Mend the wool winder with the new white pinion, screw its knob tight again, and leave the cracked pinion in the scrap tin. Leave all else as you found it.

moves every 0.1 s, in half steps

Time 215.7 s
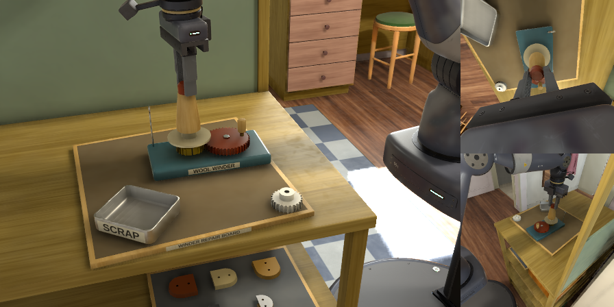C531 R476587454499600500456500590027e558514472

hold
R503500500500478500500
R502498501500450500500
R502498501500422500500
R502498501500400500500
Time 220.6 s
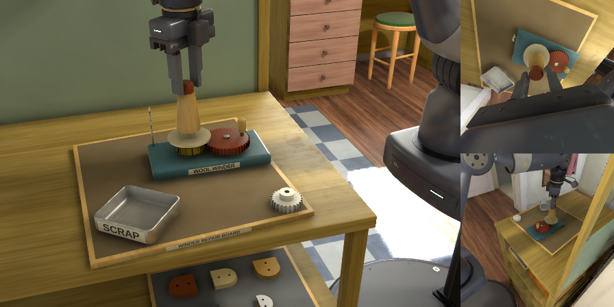C531 R477586454499600500568501573036e558514473

R500500500500612500500
R502500501500612500500
R502498501500612500500
R502498501502614501500
R502498501502612501500
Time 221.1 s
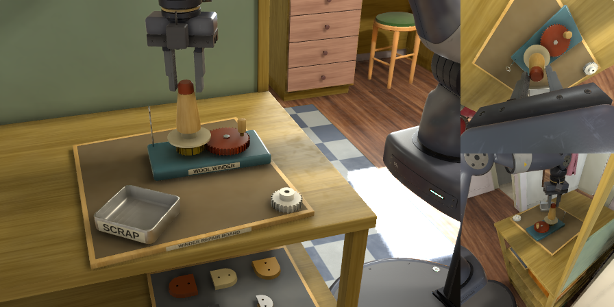C531 R476586454499600500597501478036e558514472

R503500500499612502500
R502498501499612502500
R502498501500612500500
R502500501500612500500
R502500501500612500500
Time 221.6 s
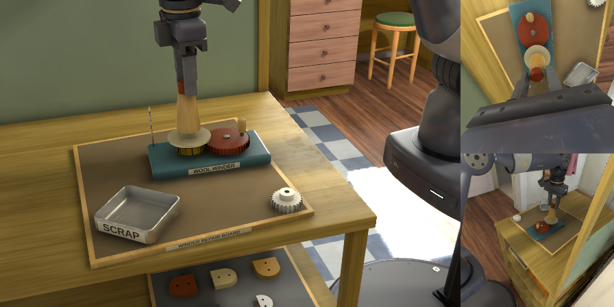C531 R477586454499600500540500408036e558514472

R502498501499612502500
R502498501499614502500
R502498501500614500500
R502500501500612500500
R502500501500612500500
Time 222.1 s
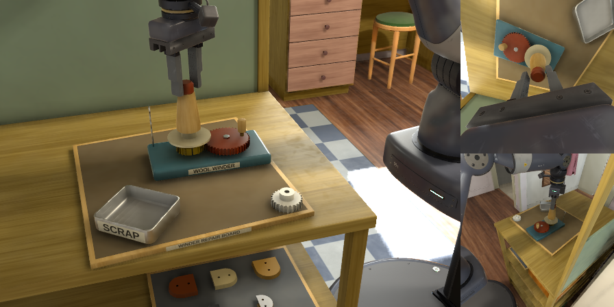C531 R477586454499600500432500427036e558514472

R503498500499612502500
R500498500499612502500
R502498501500612500500
R502500501500610500500
R502500501502612501500
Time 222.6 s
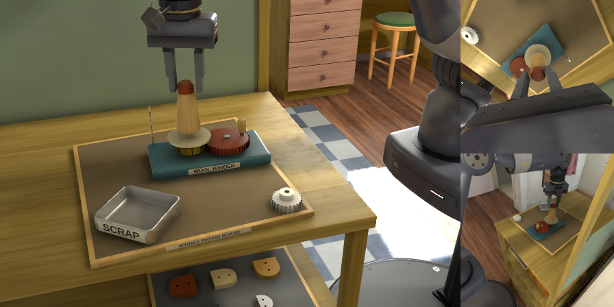C531 R476587454499600500402499521036e558514472

R502498501500612500500
R502498501499612502500
R502498501499602502500
R503498500500580500500
R500500500500552500500
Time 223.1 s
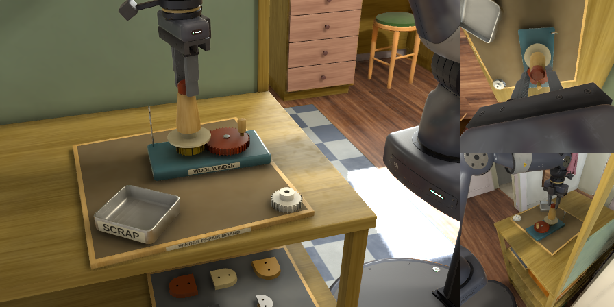C531 R477586454499600500455500589036e558514472

R502500501500522500500
R502498501
R502498501500500500500
R502498501500500500464
hold
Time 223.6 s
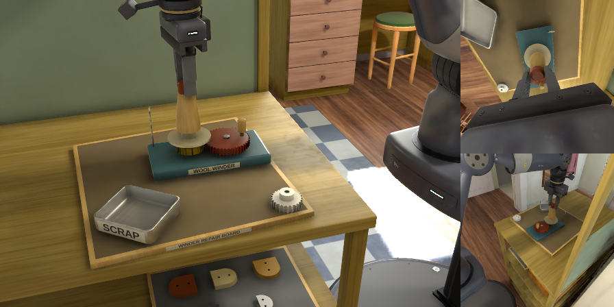C531 R476587454499600500460500591028e558514472

hold
hold
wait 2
R503498500500474500500
R503498500500446500500
R504498498500418500500
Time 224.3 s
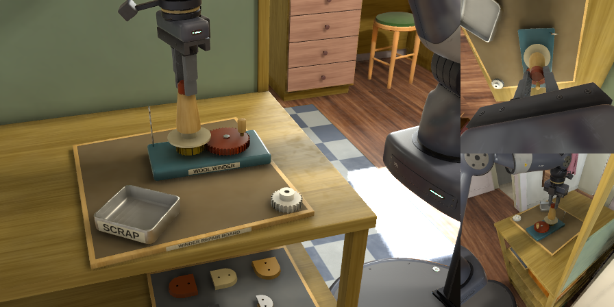C531 R476587454499600500443500582027e558514472

R504498498500398500500
R504498498500388500500
R504498498500386500500
R504498498500386500500
R504496498500384500500
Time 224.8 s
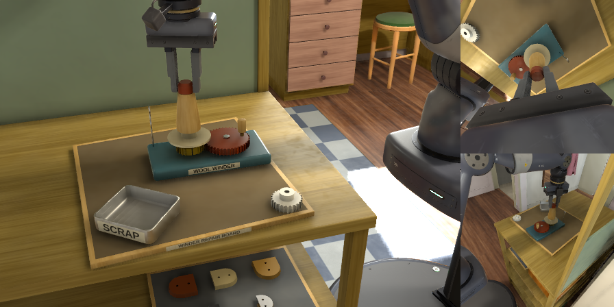C531 R476586454499600500400499498027e558514472

R505496497500386500500
R505496497500386500500
R505496497501384498500
R507496498501384498500
R507496498501386498500
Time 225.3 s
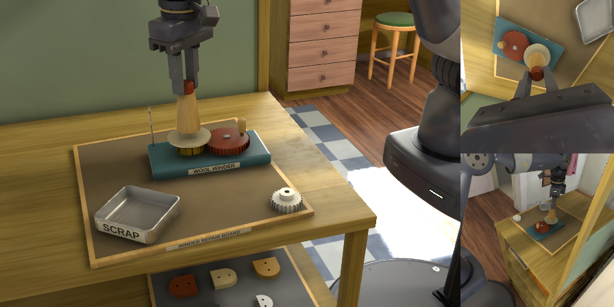C531 R476586454498600500452499412027e558514472

R507496498500386497500
R507496498500386497500
R507496498501386498500
R507496501501386498500
R507496501501386498500
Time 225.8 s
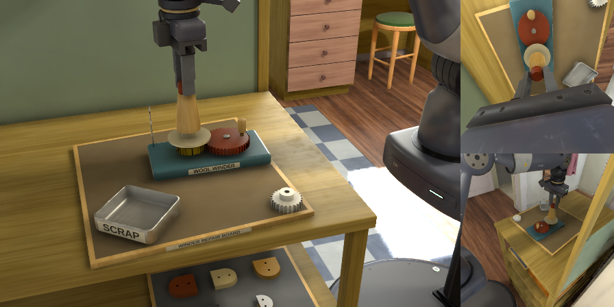C531 R476586454498600499552500414027e558514472

R507496501501386498500
R507496501501386498500
R507496501501386498500
R504494501503386500500
R504494501503384500500
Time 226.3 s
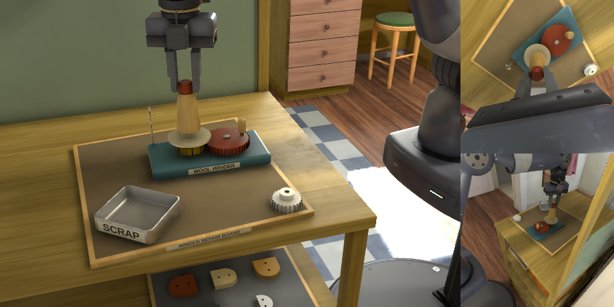C531 R476586454499600500600501502027e558514472

R504494501501386498500
R504494501501388498500
R504494501501386498500
R504494501500388500500
R504494501500390500500
